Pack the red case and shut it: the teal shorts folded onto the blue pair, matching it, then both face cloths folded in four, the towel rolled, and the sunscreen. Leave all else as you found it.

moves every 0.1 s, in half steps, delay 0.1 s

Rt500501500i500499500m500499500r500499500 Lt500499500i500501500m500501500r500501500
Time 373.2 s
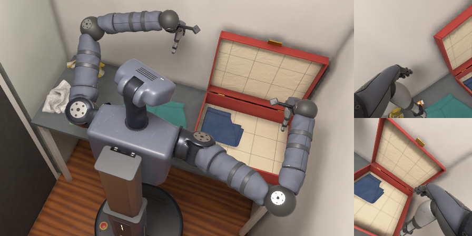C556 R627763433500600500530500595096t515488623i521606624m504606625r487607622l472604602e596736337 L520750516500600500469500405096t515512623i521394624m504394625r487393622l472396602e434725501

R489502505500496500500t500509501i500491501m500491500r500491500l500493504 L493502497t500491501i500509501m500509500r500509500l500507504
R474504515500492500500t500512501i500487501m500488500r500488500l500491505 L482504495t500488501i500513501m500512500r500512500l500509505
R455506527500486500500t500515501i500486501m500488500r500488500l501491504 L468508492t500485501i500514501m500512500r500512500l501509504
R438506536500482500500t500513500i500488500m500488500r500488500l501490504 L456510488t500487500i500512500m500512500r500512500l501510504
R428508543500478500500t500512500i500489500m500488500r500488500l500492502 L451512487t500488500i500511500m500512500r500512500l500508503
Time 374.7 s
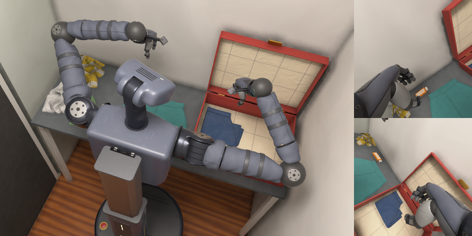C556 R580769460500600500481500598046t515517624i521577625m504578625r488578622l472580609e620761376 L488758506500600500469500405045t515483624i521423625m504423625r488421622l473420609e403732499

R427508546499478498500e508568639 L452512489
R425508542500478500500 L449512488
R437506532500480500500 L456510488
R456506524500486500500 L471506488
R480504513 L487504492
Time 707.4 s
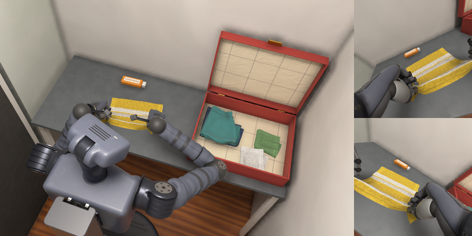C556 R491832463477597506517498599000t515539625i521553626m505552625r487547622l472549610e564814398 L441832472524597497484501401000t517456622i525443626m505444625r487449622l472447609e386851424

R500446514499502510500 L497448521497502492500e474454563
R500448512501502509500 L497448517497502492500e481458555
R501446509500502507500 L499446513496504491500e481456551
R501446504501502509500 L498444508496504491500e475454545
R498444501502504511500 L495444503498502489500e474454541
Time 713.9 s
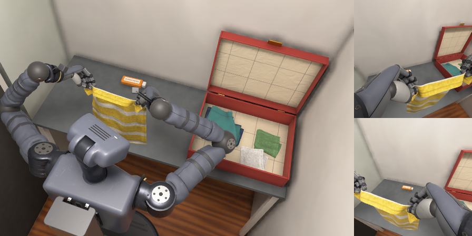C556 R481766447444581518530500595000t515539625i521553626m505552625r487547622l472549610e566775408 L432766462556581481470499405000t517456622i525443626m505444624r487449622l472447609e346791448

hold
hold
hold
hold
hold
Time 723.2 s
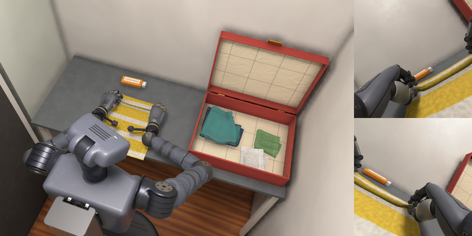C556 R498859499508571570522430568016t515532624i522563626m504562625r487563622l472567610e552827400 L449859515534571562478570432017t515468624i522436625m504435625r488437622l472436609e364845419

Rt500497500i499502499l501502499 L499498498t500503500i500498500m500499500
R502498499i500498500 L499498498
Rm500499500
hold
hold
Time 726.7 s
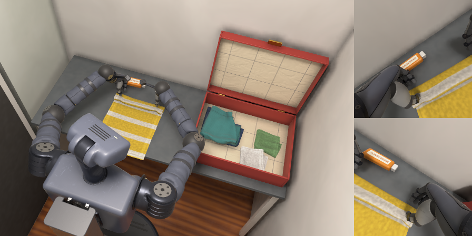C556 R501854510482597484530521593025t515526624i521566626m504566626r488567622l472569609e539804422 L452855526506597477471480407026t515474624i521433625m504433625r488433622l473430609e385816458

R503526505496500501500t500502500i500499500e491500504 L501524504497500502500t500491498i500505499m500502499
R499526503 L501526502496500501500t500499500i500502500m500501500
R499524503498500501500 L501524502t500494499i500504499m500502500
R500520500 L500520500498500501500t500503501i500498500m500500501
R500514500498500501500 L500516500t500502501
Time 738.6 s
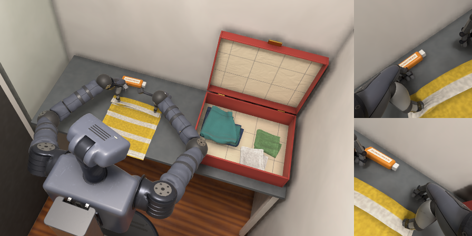C556 R501859509487599498530506595065t515506624i521585626m504585625r487584622l473583611e544809418 L451859524509599491470494405068t515496624i521414625m504412625r487414622l472413610e378821453

R498492497502500499500t500501500i500501500m500501500l500504499 L499492496t500497500m500501500
R498494494l500502499 L497494492502500499500
R497496488502500499500 L495496489
R495496484502500499500 L496496486502500499500
R496498486l499504499 L496498486502500499500
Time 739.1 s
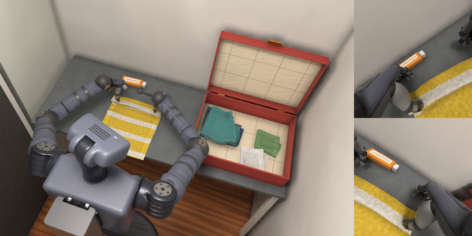C556 R500857506488599499530504595066t515506624i521587625m504587625r488587622l473586610e546809417 L451857522510599492470495405066t515494624i521413625m504413625r487412621l472411609e376821453

R496500491l499504499 L496500491
R498502494502500499500 L498500494
hold
R500500500 L500500500
hold
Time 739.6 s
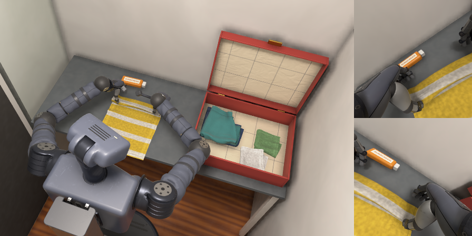C556 R500857505488599500530503595066t515506624i521587625m504587625r488587622l472590609e547809416 L450857521510599492470496405066t515494624i521413625m504413625r487412621l472411609e374822452

hold
hold
R499508498 L502508499
R501516497 L501514497502500499500
R501520497499500503500 L501518497
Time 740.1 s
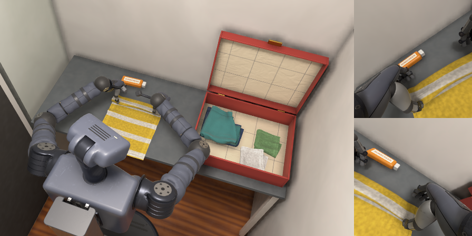C556 R499859505488599500530503595066t515506624i521587625m504587625r488587622l472590609e546810416 L450859520511599493470496405066t515494624i521413625m504413625r487412621l472411609e374822451

R501518497 L501518497
R499518498 L501518497
R499518498 L501516497503500501500
R499512498
L500504500500500500500
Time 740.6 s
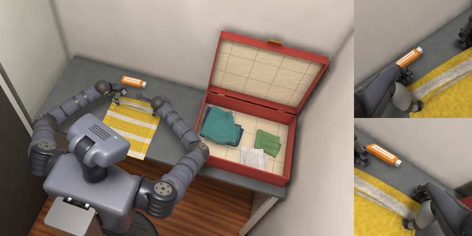C556 R499863504487599500530504595066t515506624i521587625m504587625r488587622l472590609e546812415 L450863520511599494470498405065t515493624i521413625m504413625r487412621l472411609e374824450

L500502500t500500501
hold
Rt500505500i500496500m500496500r500496500l500497500 Lt500494500i500504500m500504500r500504500l500505500
R499500498t500506500i500495500m500495500r500495500l500496500 L499502498t500496500i500505500m500505500r500505500
R498500494i500495500m500495500r500495500l500496500 L498504494498500501500t500496500i500505500m500505500r500505500l500505500
R498500494t500505500i500495500m500495500r500495500l500496500 L498504494t500495500i500505500m500505500r500505500l500504500
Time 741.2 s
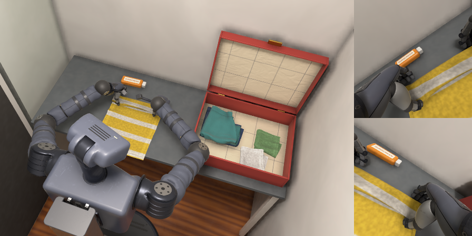C556 R499863504487599500530504595058t516511624i521583625m504583625r488583622l472586609e546813415 L450863520511599494470497405058t515490624i521417625m504417625r487416621l473416609e374824450

R498500494t500503500i500498500m500499500r500494500l500494500 L498504494i500504500m500504500r500504500
R498500494t500512499i500494500m500497500r500494500l500494500 L498504494497500499500i500502500m500501500r500506500l500505500
R498500494t500501500i500499500m500499500r500497500 L498504494t500489499i500505500m500503500r500506500l500505500
R499500498497502499500t500508499i500494499m500496499r500496500l500496500 L498504497t501483498i500509499m500505500
R500502500t500511498i500492499m500494499r500495500l500495500 Lt501485498m500506500r500504500l500503500
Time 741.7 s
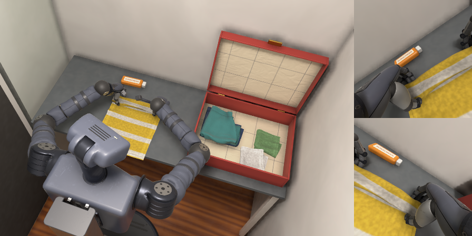C556 R499863502487599500530504595045t516518624i521577625m504579625r488576622l472578609e547813414 L450863518511599492470495405044t515481624i521423625m504421625r487424621l473423609e373824450

R500500500500500500500t500508499i500494500m500496500 Lt500493499i500506499m500506500r500505500l500505500
R500500500t500503500m500497500r500496500l500496500 Lt500499500m500505500r500506500l500506500
Rt500499501i500499500m500497500r500496500l500496500 Lt499503501r500505500l500505500
Rt500498501r500496500l500496500 Lt499503501r500504500l500504500
Rr500497500l500497500 Li500501501m500502501r500503500l500503500
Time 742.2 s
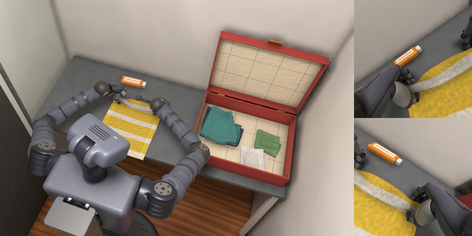C556 R499863502487599500531504595033t515525624i521571625m504573625r488570622l472571609e547813414 L450863518511599492469495405028t516473623i521431624m504428625r487432621l472430609e373824450

Rr500497500l500498500 Lt500502501i500500501
Rt500501500i500499500m500499500l500498500
R500500500504500499500i500498500 L499502498504500499500t500502500m500501500r500499500
R500498500511500498500e508498497 L499502498509500499500t500502500i500499500r500497500l500497500
R500496500516500495500m500499501 L497500499516500495500t500503500i500498500m500499500r500495500l500494500
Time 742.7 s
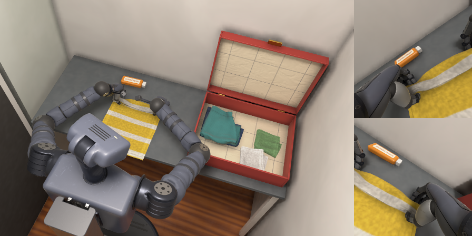C556 R499863502488599503531501595032t515524624i521570625m504571624r488566622l472568609e548813414 L450863518511599495469499405030t516475624i521431625m504429625r487433622l472431609e372825449

R500494500522500493500r500499500 L499496498522500493500r500495500
R498496497526498492500l500499500 L498496497526498492500t499503501
R499498496526498492500m500499500r500499500 L498496497526500492500
R499496496526500492500r500499500l500498500 L498496497525500491500t499502501
R497496495526500492500 L497498495525500491500t498502500
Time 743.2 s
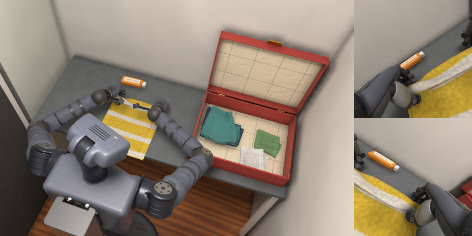C556 R499861503495596526529477593031t516524624i521569625m504570625r488565622l472567609e551817409 L450861518518597517471522407034t516478625i521429625m504428625r487428622l472426609e366829442

R497498495523500492500t500499500 L497498495526500492500
R498498494523500492500 L498500494526500492500e483518471
R498498494526500492500 L498500494526500492500
R498498494526500492500e502518484 L498500494526500492500
R497498495526500492500 L498500494527500490500
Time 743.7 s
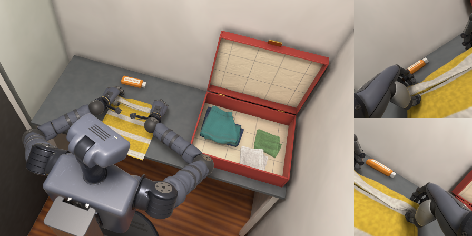C556 R498860502502588548527453584031t515523624i521569625m504570625r488565622l472566609e552822404 L449860517525588540473546415035t515478624i521429625m504428625r487428622l472426609e362834434

R498500494525500491500 L497500495527500490500
R498500494520500494500 L499500496522500493500
R499498496516500495500 L499502496517500496500
R499500498 L499502498509500496500
Lt500501500
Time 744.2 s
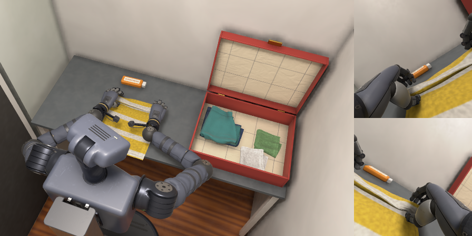C556 R498859501507578562523438575031t515523624i521569625m504570625r488565622l472566609e551827401 L449859516530579554476561424034t514478624i521429625m504428625r487428622l472426609e362841426

R499500503501500502500
R501500502
hold
hold
hold
R498492497494500502500t500502500i500499500 L502492499497500502500t500499500i500501500m500501500r500506500l500506500
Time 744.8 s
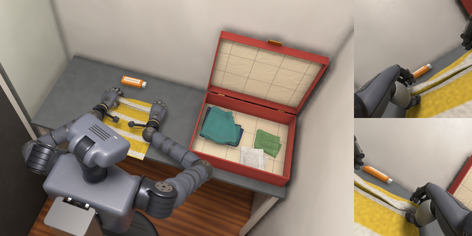C556 R498859501506578562524438575031t515523624i521569625m504570625r488565622l472566609e551827401 L449859516530579554476561424034t515478624i521429625m504428625r487428622l472426609e362841426

R497482495488502503500t500506499i500497500m500498499 L502482496491500504500t501492499i500504499m500503499
R497476495481502503500t500510498i500495499m500497499e507474517 L502476496483500507500t501498500i500501500m500501500
R495478496473500506500r500499500e507468522 L502476496475500509500t501491498i500505499m500503499r500503500l500502500
R497486502468500509500t500496501i500503501m500501501r500505500l501505500e504468524 L504484499471500510500t500499500i500500501m499500500r500501500
R498494504474500508500e499476520 L507494503474500508500t499503500r500498500l500498500
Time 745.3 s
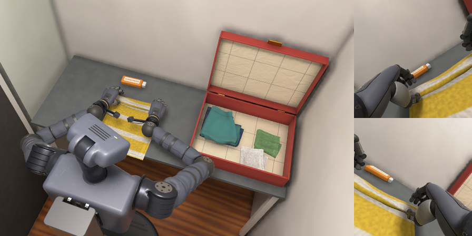C556 R497855499503588548527453584019t516532622i521564624m504567624r488564622l472566609e553820405 L449855515525587541473547416024t516471623i521433625m504431625r487434622l472432609e361833435

R499498503486500504500 L504498502486500504500t499505501m500500501r500496500l500496500
R500500500497500502500l500502500
hold
hold
hold
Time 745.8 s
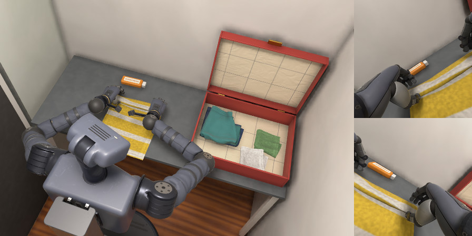C556 R497855500500592540528462588029t515525624i521569626m504569626r488569622l473571609e552819406 L450855515523591533472539412029t515475624i521431626m504431626r487431622l472429609e362831437

R501500509494500502500 L503500508494500502500
R503500515486500504500 L507500514486500504500
R504498524480500506500 L512500521478500507500
R504500528474500508500 L512500526474500508500
R503498529471500510500 L512498526472500509500
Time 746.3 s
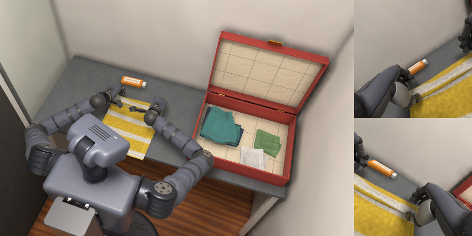C556 R497855503497596529529473592029t515525624i521569626m504569626r488569622l473572609e550815411 L452855518519596522471527408029t515475624i521431626m504431626r487431622l472429609e368828444

R503500527471500510500 L510498522471500510500
R504498524472500509500 L510498519471500510500
R504500521472500509500 L510500519472500509500
R502508518475500509500 L509508518474500508500
R501516516479500509500 L507516514478500507500
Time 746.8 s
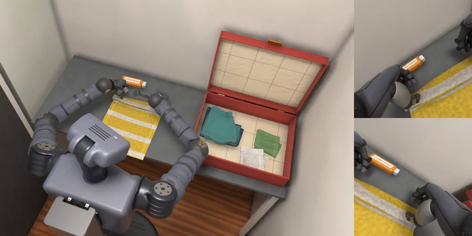C556 R498855509488599502530502595029t515525624i521569626m504569626r488569622l473572609e542809419 L454855523511599495470499405029t515475624i521431626m504431626r487431622l472429609e379821454

R502524511486500504500 L506524508484500505500
R502526506491500501500 L502526503492500503500
R500524500496500501500e492500503 L500522500497500502500
R499516498 L500516500
R502508499 L500510500
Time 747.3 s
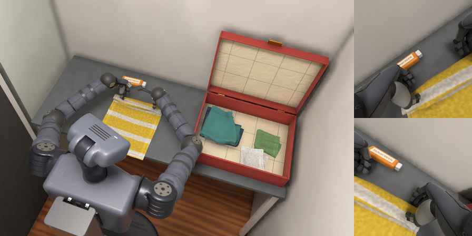C556 R498861510485598491530513595029t515525624i521569626m504569626r488569622l473572609e539809421 L455861524508598484470487406029t515475624i521431626m504431626r487431622l472429609e384821455

hold
Rt499499500
Lt500501501
hold
hold
hold
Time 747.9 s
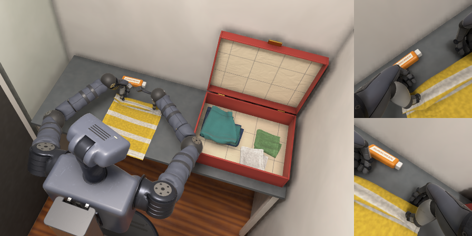C556 R498862510485598492530513595030t515525624i521569626m504569626r488569622l473572609e539809420 L455862524507598484470487405030t515476625i521431626m504431626r487431622l472429609e384821455

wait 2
Rt499499501
R500502500 L500502500
L500504500t499500499
R500504500 L499506498
hold
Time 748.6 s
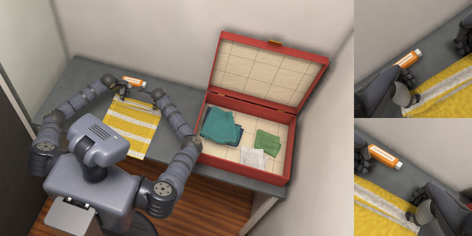C556 R498862510485598492530513595030t515524625i521569626m504569626r488569622l473572609e538809420 L455862524508599485470487405030t515476624i521431626m504431626r487431622l472429609e384821455

L500504500
Rt499499500 L500506500
Lm500499500
R500504500
Rt498499499 Lt500499500
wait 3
R500502500498500501500t499502500i500496500m500496500r500496500l500497500 L501506497497500499500t500498501i500505500m500502501r500503500l500504500
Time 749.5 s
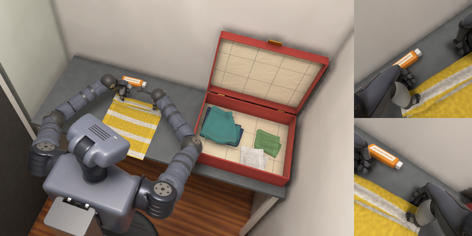C556 R498862510485598492530513595030t515524624i521569626m504569626r488569622l473572609e538810420 L455863524508599485470488405029t515476624i521431626m504431625r487431622l472429609e384822454

R499502498494500502500t500503501i500494500m500494500r500495500l500495500 L499506496494500502500t500490500i500507499m500509500r500505500l500505500
R499502498494500502500t500503501r500495500 L499506496492500503500t500493500i500507499m500504500r500505500l500505500
R499504498494502502500t500504501l500497500 L499506496492500503500i500505500m500505500r500505500l500505500
R499504498494502502500t500505499i500496499m500498499r500494500l500493500 L498504497494500502500t500500499i500499500m500499500r500507500l500507500
R499504498494500502500t501515495i500490497m500495498r500492500l500492500 L498506497494500502500t501489497i500504499m500503500r500506500
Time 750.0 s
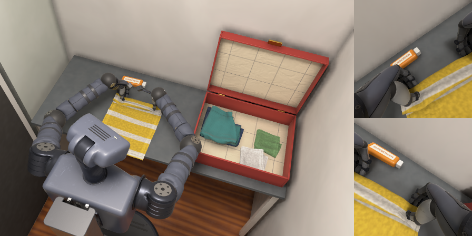C556 R498863509483598487530518594020t515529625i521563626m504563626r488564622l472566609e537809421 L455863523506598480470483406016t515469624i521439626m504438625r487437622l472436609e385821455

R499504498494500502500t502518494i500489497m500493498r500493500l500493500 L499506496494500502500t502479493i499510496m500506498r500505500l501504500
R499504498494500502500t501511497i500494498m500496499 L499504496494500502500t503473489i499515495m500508498
R500502500t500502500i500498500m500499500 Lt502479491i499512496l500501500
R501502502498500501500t499499501i500500501r500499500l500498500 Lt502485494i500511497r500501500l500502500
Rt499498501i500500501m500500501r500498500 Lt501488496i500510497m500503499r500502500l500502500
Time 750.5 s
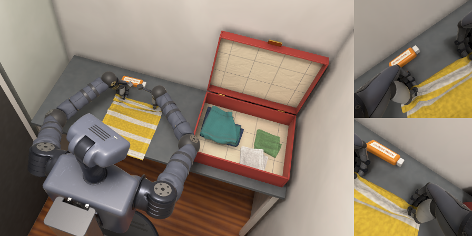C556 R497863509482597483530522593005t516538622i521557624m504559624r488556622l472558609e536808422 L454863522505597476470479407001t516458621i520442624m504442624r487443622l472441609e386820456

Rt499497501l500498500 Lt501491497i500508497l500503500
Rm500499500r500498500l500498500 Lt500494499i499507498m500503500r500503500
Rm500499500r500498500 Lt500498500i499505499m500502500l500502500
Rt499498501 Lt499499500i500505499
Rt499497501 Lt499501501r500501500l500501500
Rt500502500i500498500m500498500 Lt500497499i500506498m500502499r500501500l500501500
Rt501513496i499492498m500495499l500499500 Lt501487495i499512496m501505498
